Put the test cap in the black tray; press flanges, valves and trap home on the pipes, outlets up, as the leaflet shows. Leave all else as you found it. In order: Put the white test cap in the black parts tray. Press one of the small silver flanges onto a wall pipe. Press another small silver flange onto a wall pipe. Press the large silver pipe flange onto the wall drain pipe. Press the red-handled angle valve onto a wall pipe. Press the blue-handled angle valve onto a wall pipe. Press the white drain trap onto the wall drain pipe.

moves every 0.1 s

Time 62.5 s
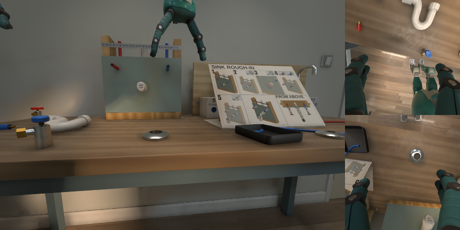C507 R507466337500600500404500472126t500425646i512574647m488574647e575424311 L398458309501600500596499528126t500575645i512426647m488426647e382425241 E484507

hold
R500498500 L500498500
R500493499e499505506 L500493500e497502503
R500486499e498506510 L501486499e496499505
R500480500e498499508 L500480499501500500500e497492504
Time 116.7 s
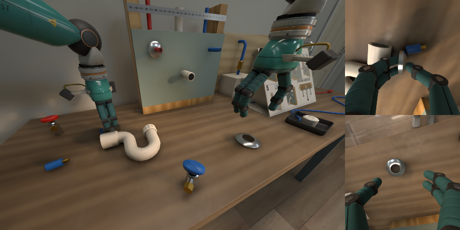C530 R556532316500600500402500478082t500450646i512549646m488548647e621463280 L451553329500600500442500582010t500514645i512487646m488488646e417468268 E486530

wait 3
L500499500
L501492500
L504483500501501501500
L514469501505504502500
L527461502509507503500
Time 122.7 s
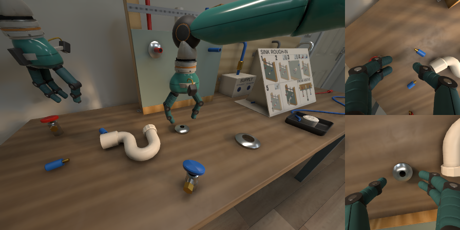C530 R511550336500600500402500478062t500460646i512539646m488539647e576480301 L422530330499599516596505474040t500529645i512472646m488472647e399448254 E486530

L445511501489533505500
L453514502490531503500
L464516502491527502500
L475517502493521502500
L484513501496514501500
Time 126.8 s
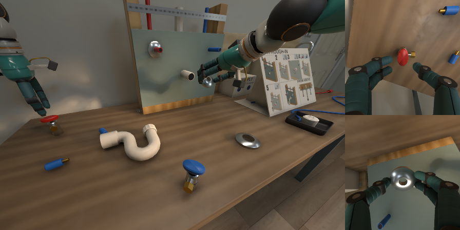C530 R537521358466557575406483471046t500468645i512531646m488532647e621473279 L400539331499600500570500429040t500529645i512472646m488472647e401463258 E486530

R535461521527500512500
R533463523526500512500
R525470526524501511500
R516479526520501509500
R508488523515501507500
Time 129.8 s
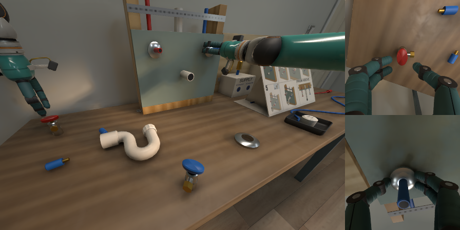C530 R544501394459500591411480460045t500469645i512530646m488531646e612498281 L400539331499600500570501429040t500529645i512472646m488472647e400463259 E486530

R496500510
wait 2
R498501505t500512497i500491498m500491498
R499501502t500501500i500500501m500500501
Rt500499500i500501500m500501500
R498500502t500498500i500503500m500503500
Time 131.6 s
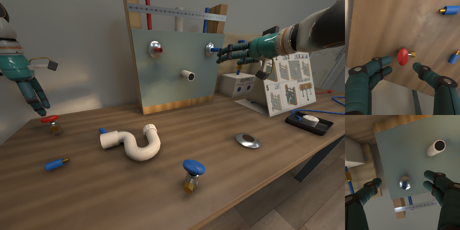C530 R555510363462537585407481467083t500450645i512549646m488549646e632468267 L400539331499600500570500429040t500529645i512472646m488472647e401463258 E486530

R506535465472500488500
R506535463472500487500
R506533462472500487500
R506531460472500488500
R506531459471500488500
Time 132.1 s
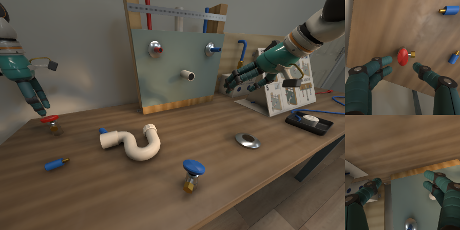C530 R559529341477581554404488476083t500450645i512549646m488549646e630458268 L400539331499600500570500429040t500529645i512472646m488472647e401463258 E486530

R506530460471500488500
R505530464472500488500
R504529472476500489500
R502527481480500491500
R501522489484500493500
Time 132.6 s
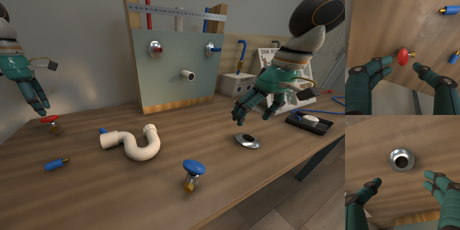C530 R562545323495599510402497479083t500450645i512549646m488549646e623463277 L400539331499600500570500429040t500529645i512472646m488472647e401463258 E486530

R501517495489500495500
R500510498494500497500e491503508
hold
hold
hold
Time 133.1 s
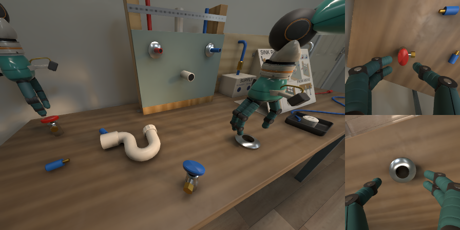C530 R562550321500600500402500479083t500450645i512549646m488549646e619466281 L400539331499600500570500429040t500529645i512472646m488472647e401463258 E486530

hold
hold
hold
R500500501
hold
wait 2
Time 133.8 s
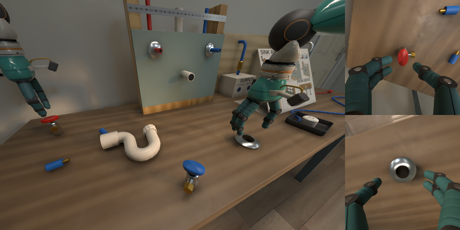C530 R562550321500600500402500479083t500450645i512549646m488549646e619466281 L400539331499600500570500429040t500529645i512472646m488472647e401463258 E486530

R501507500t500502500i500498500m500498500
R501514499
R501520498500500501500t500501500
R500521499
R500519499
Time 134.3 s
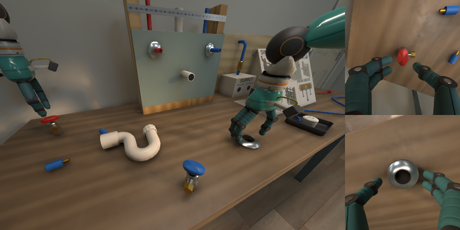C530 R563558321499600500402499479080t500451645i512548646m488548646e619469282 L400539331499600500570500429040t500529645i512472646m488472647e401463258 E486530

R500513499
R501507499
hold
R500501500
hold
Rt500503500i500495500m500495500
R500499500500500500500t500504500i500494500m500494500
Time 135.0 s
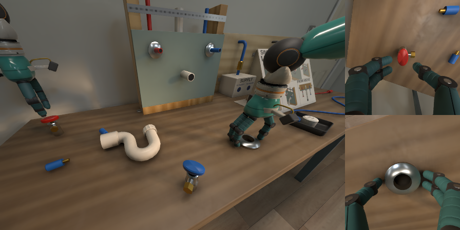C530 R562562321499600500402499479079t500452645i512547646m488547646e618471282 L400539331499600500570500429040t500529645i512472646m488472647e401463258 E486530

R500498500
R500498501t500503500i500494500m500495500
Ri500495500m500495500
Rt500505500i500495500m500495500
Rt500500501i500495500m500495500
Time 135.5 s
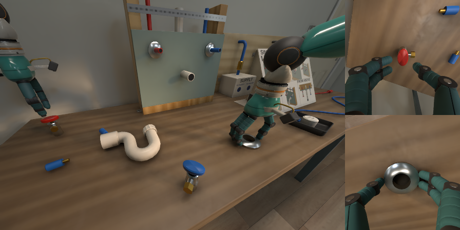C530 R563561321499600500402499479067t500455646i512539646m488539646e619471282 L400539331499600500570500429040t500529645i512472646m488472647e401463258 E486530

Rt500502500i500499500m500499500
Rt500507500i500496500m500495500
Rt500513498i500493499m500493499
R500499500t500514498i500491499m500491499
R500492500501500501500t500514498i500490499m500490499
R498483501504500502500i500489499m500489499
R493475506513500505500t500513499
R487470513522500509500
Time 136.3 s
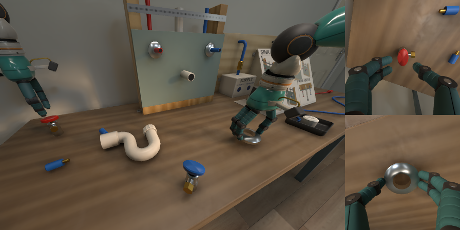C530 R561554322495599509402497479064t500458645i512538646m488539646e622467279 L400539331499600500570500429040t500529645i512472646m488472647e401463258 E486530

R481472519526500512500
R475478525526500512500
R471482529526500512500
R469483530526500512500
R470482529527500512500
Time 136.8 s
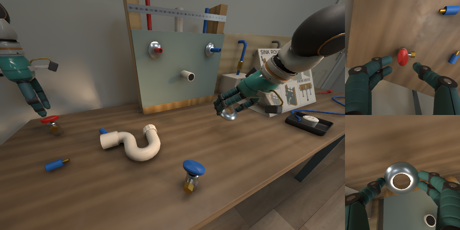C530 R547542337475581554404487475064t500457645i512538646m488538646e625469275 L400539331499600500570500429040t500529645i512472646m488472647e401463258 E486530

R471480528527500512500
R473479526527500513500e494531503
R474479525527501512500
R475481524527501512500
R477481524527501512500
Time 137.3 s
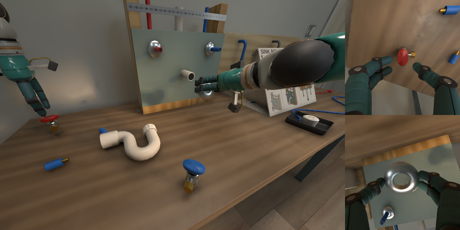C530 R532529352462538584408480467064t500457645i512538646m488538646e621486277 L400539331499600500570500429040t500529645i512472646m488472647e400462258 E486530

R481487522524500511500
R485492520521500509500
R489496517516501506500
R492499513511501504500
R496500507506500503500
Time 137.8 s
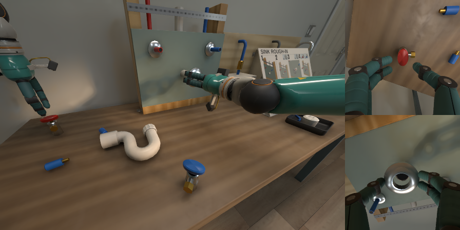C530 R524524362459502591411478461064t500457645i512538646m488538646e612506275 L400539331499600500570500429040t500529645i512472646m488472647e400463258 E486530

R499501502502500501500
hold
hold
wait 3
R500500499
hold
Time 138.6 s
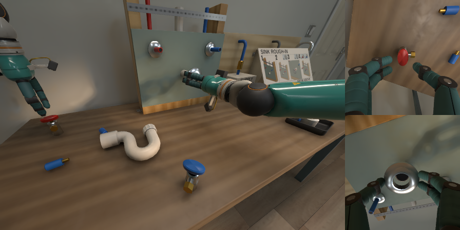C530 R524524363459500591411478460064t500457645i512538646m488538646e611508275 L400539331499600500570500429040t500529645i512472646m488472647e400463258 E486530

hold
hold
R497501504501500500500t500517497i500487498m500487498
R495501508502500501500t500518497m500486498
R495500509
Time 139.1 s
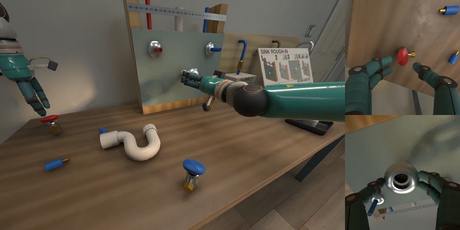C530 R522524365459498591411478460064t500458645i512538646m488538646e610509275 L400539331499600500570500429040t500529645i512472646m488472647e401463258 E486530

R497500507i500486498
R497500506
R498500506
hold
R499500501
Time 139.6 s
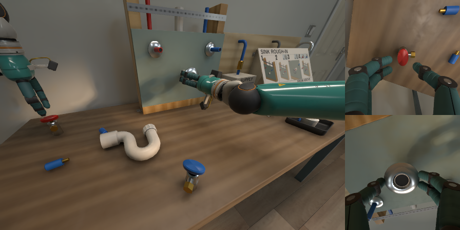C530 R521524368459498591411478460063t500458645i512538646m488538646e607510277 L400539331499600500570500429040t500529645i512472646m488472647e401463258 E486530

hold
R500500500
R499500502t500521497i500484498m500484498
R495500511t500524496i500482497m500481497e492497507
R490500521i500481497e484497512
R488500527t500525496
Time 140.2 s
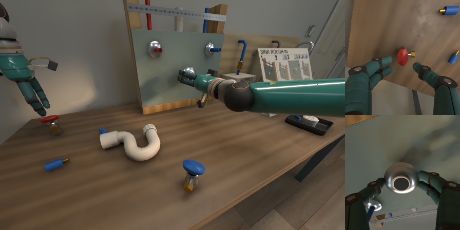C530 R519524372459498591411478460063t500458645i512538646m488538646e604509280 L400539331499600500570500429040t500529645i512472646m488472647e401463258 E486530

R489501525
R492500519
R494500513
R496500509
R496500510
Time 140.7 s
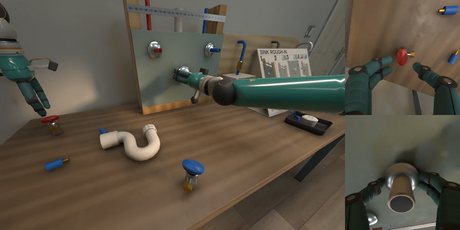C530 R515525381459498591411478460063t500458645i512538646m488538646e596510284 L400539331499600500570501429040t500529645i512472646m488472647e400463259 E486530

R496500510
R496500509
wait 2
R497500505t500513499i500491499m500490499 L499507503t500499500i500501500m500502500
R499500502t500501500i500500501m500500501 L499513504t500495499i500504499m500505499
Rt500499500i500502500m500502500 L500517504500501499500t500498500i500502500m500502500
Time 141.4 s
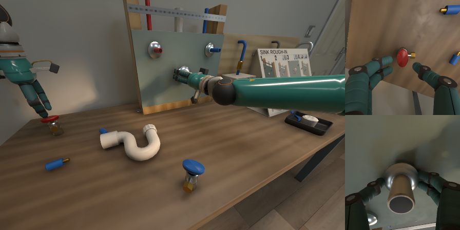C530 R515524381459498591411478460064t500457645i512538646m488538646e597510283 L400541331499600500570500429037t500528645i512473646m488474647e401465259 E486530

Rt500498500i500503500m500503500 L500517503t500494499i500505499m500505499
R499500502t500497500i500504500m500504500 L500514502t500502501i500499501m500498500
R499500501t500493500i500510500m500509500 L500510502t500502501m500498500
Rt500493500i500512500m500510500 L500506502
R500500501t500494500i500512500m500510500 Li500499500
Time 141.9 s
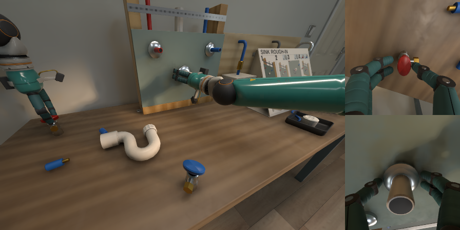C530 R515524381459498591411478460078t500450645i512544646m488546647e597510283 L401548332500600500570500429036t500527646i512474647m488474646e403469260 E486530

Ri500509500m500507500 L500500500
Rt500500501
R501500499t500501500i500503501 Lt500496500i500505500m500504500
R504500491t500503500i500499501m500499500 L500501500t500495500
R509501481t500507500i500495501m500497500 Lt500495500i500505500m500504500
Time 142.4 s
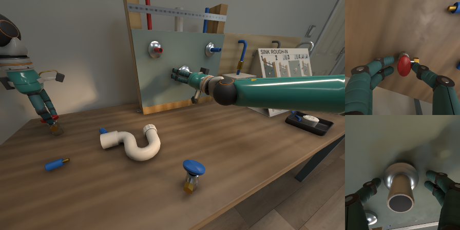C530 R516524379459498591411478460086t500449646i512553647m488552647e598510282 L401548332500600500570500428031t500524646i512477647m488476646e403469260 E486530

R515501468t500514499i500488500m500490500e527496486 Lt500500499i500505500m500504500
R519501460498500499500t500499500i500499500m500499500 Lt500501500i500505500m500504500
R519501461489500495500t500506500i500494500m500492500 Li500505500m500504500
R517503467480500491500t500493500i500503500m500502500 L500501500i500505500m500504500
R516506473475500489500 Li500505500m500504500
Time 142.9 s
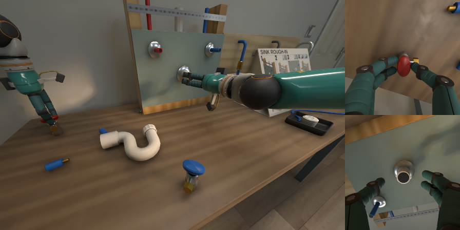C530 R525525360460515590409478463072t500456646i512545647m488545647e614500277 L401548332500600500570500428025t500524646i512484647m488482646e403469260 E486530

R516510477473500488500 L500500501i500505500m500504500
R517511478472500487500e510446510 L502494501501499499500i500501500m500504501
R518511477472500487500e506449508 L506487503503497497500m500504500
R520509475472500488500 L518485509509490491500i500502500m500501500
R522506472471500488500 L533487515515482485500t500487496i500511496m500509496
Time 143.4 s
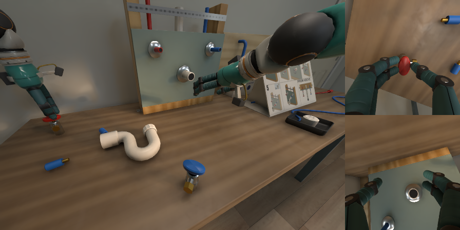C530 R535532347469564570405484473080t500451645i512548647m488548647e620474280 L405543334506600507575500434022t500525646i512486647m488486647e400466258 E486530

R523503468471500487500 L542490515517479480500t500478491i500518492m500515493
R524499466471500488500 L546488514517479478500t500499500i500502500m500502500
R525496465471500488500 L549486511516480476500t500502503i500499503m500499503e481498482
R524494465472500488500 L553487507515481474500t500504505i500497504m500497504e484500484
R521495468475500489500 L556487504513482472500t500499502i500502502m500502502
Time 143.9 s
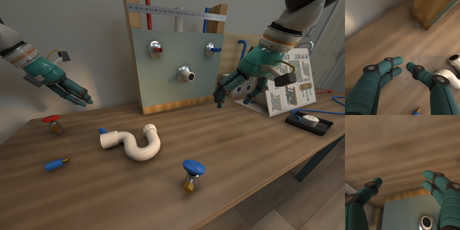C530 R549533327488595527402494479080t500451645i512548647m488548647e621460279 L431536342535583543591480464007t500516645i512494646m488492646e390465249 E486530

R517497474479500491500 L555486503512483472500t500496500m500504500
R510498484485500494500 L541488501509488479500t500495500i500502500
R505499493492500497500 L527491500506493486500t500495500
R502500497496500498500 L519493500504495490500t500495500
R502500498497500498500 L518494500503496491500t500495500m500501500e506487506
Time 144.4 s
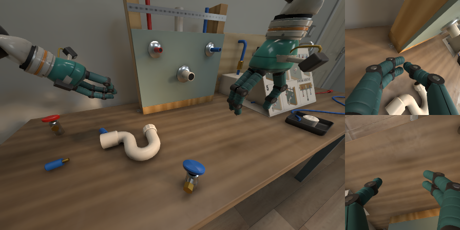C530 R554532319498600504402499480080t500451645i512548647m488548647e620458280 L451530343549561562585453479000t500509645i512496647m488495647e389464247 E486530

R502500497497500498500 L519493500503496491500t500494497i500505497m500505498e515472513
R502500497497500499500 L520494499503496490500t500482490i500515492m500515493e524461518
R502500498498500499500 L520491499504495489500t500473481i500523486m500523486e530461519
L521489501505491487500t500475484i500520488m500520488e530471518
L523484503507487485500t500483490i500514492m500514492
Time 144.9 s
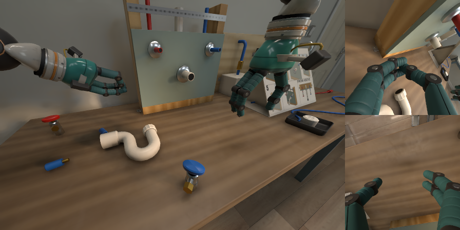C530 R555532317500600500402500480080t500451645i512548647m488548647e619458281 L462525343553545572576437483000t500501642i512501644m488501644e401447256 E486530

L525486501507484484500t500491495i500508496m500508496e517499512
L526485500507479482500t500497498i500503499m500503499
L525487497507475480500t500503501i500498501m500498501
L523490494506472480500t500504501i500497501m500497501
L522493492505471481500t500504501i500497501
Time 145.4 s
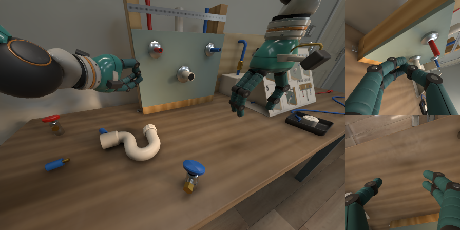C530 R555532317500600500402500480080t500451645i512548647m488548647e619459281 L475517343529521593554416502000t500505643i512499645m488498645e413450264 E486530

L524492492505470481500
L527488493506471481500
L531482495508472481500e551529517
L533478497510473481500e558524513
L533477498510476483500e559517508
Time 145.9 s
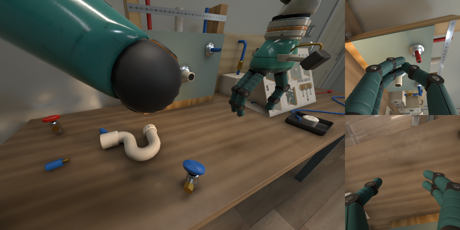C530 R555532317500600500402500480080t500451645i512548647m488548647e619458281 L489510339482507598517402510000t500507643i512497646m488497646e437465273 E486530

L530478499509481487500
L524483499508486491500
L516488499506490493500t500500501
L508493500t500499500
Lt500498500i500502500m500501500
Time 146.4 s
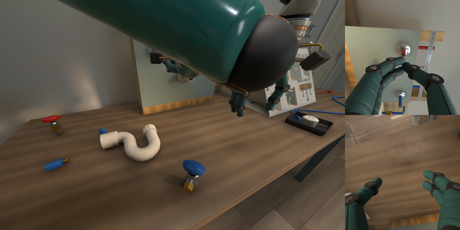C530 R555532317500600500402500480080t500451645i512548647m488548647e619459281 L500501339460501591500400501000t500507644i512497646m488497646e456470274 E486530

Lt500497499i500503499m500503499
Lt500499500i500501500m500501500
L497501500499500499500t500501500m500499500
L487505500495500497500t500508501i500492501m500492501
L473510500491500493500t500518501i500481501m500481501
